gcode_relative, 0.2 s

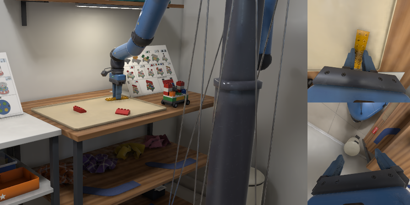R 326 -303 135, 0 0 -100, 34 94 0, 94. L 593 276 23, 0 0 -100, 97 23 0, 25. Base. Camera -1282 786 487, 90 -35 -25, -35 -94 4

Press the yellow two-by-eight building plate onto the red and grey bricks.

T2 G91 G1 X-0.7 Y0.0 Z2.0 A0.0 B0.0 C0.0 S0.0
